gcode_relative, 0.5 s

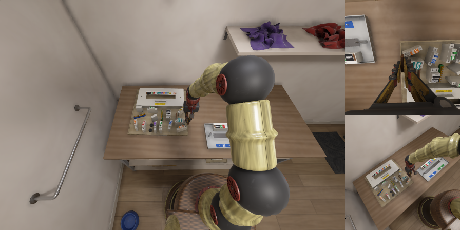R 538 126 955, 0 1 -100, -7 100 1, 7. Base. Camera 48 199 1757, 54 4 -84, 8 -100 0

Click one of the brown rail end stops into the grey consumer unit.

G91 G1 X-33.9 Y-133.1 Z-1.5 A0.1 B-0.1 C0.5 S0.1
